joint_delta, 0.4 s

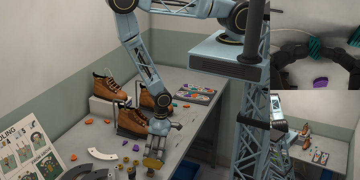R joints -46 72 3 132 0 -26 -55, 277 271 12, -1 5 -100, -21 98 5, 17, tips 0 -23 159, 30 121 160, 0 18 161, -30 124 158. Torso joints 794. Camera -323 1329 945, 51 -74 -45, -83 -55 -3

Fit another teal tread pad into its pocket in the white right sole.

R500501500499500500500485t500503498i500494505m500494497r500491507
